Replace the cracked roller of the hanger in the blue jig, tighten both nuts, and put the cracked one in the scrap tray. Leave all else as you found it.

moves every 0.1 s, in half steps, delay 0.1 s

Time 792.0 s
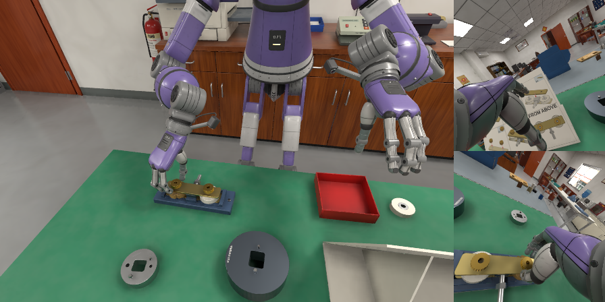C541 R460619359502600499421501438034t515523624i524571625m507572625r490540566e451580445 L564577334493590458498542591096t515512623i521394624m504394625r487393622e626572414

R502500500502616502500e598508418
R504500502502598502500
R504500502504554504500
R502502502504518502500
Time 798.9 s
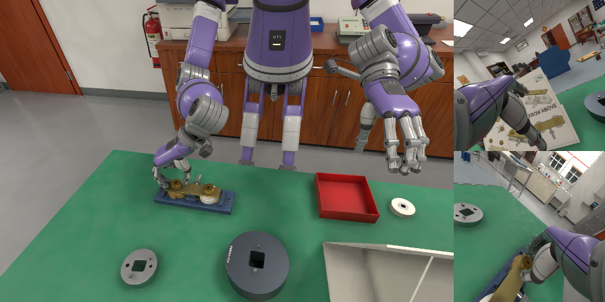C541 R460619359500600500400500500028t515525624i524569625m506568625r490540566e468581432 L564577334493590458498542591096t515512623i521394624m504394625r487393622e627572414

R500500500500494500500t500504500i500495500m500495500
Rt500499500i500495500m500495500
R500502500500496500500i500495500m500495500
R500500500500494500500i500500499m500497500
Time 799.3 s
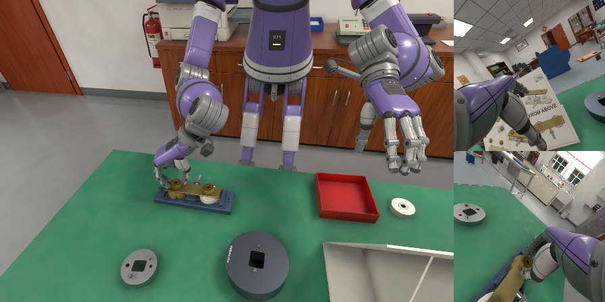C541 R460619359500600500400500497023t515525624i524564626m506563626r490540566e467581433 L564577334493590458498542591096t515512623i521394624m504394625r487393622e627572414

R502500500500490500500t500507499i499498499m500498499
R502500500500474500500t501514497i499495498m500495497r500500497
R500500500500436500500t501515496i499493498m500494496e446502542
R498500500500402500500t501511497m500494497r500500497
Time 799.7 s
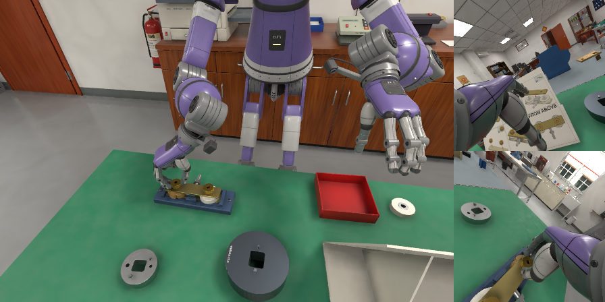C541 R460619359500600500404500473020t515528624i524564625m506562625r490540564e461582438 L564577334492591458498542591096t515512623i521394624m504394625r487393622e627572414

R498500500502388498500t501511497r500500497
R500500500502384498500t501513497i499492498m500493498e402466566
R500500500500384500500t500515496i499491498r500500497
R500500500500384498500t500516496m500492497r500501497
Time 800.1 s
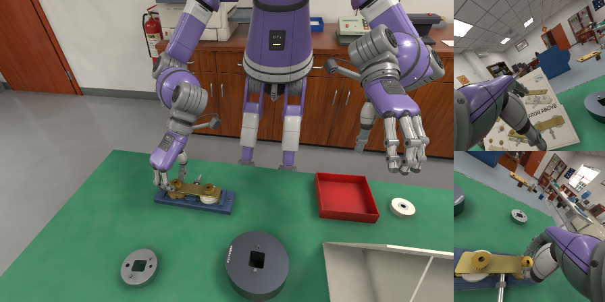C541 R460619359499600501454500411019t516528624i524564625m506562625r490540560e442576451 L564577334492590458498542591096t515512623i521394624m504394625r487393622e627572414

R500502502500388498500
R500502502500390498500r500501498e436430502
R500502502502398498500i498491497r500501498
R498502500502404498500
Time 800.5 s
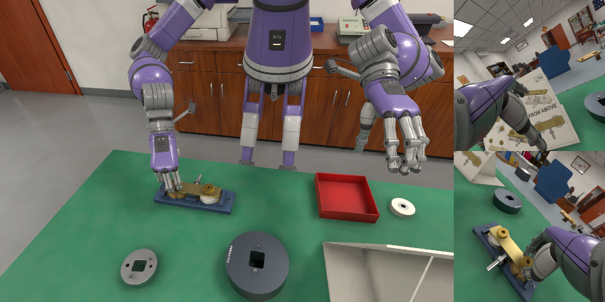C541 R460619359499600501531501405019t515529624i524563625m506562625r490542557e429563452 L564577334493590458498542591096t515512623i521394624m504394625r487393622e627572415

R496502500502406498500
R496502500500408498500r500501499
R498502500500400498500
R498502500502394498500
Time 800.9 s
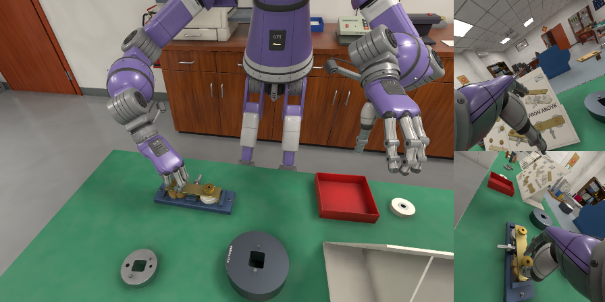C541 R460619359499600499584500445019t516529624i524564625m506562625r490543556e431559442 L564577334493590458498542591096t515512623i521394624m504394625r487393622e627572415

R498502500502386500500
R498502500502382500500
R498502502502396500500
R498500502502440500500
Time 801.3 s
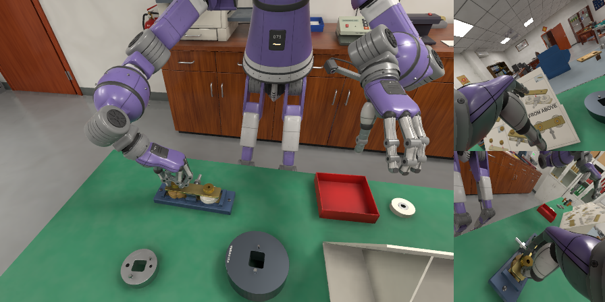C541 R460619359501600499598499522019t516529624i524564625m506562625r490543556e445554420 L564577334493590458498542591096t515512623i521394624m504394625r487393622e626572415

R498500502502480502500
hold
hold
R498500500502504502500t500510497i499493498m500495498
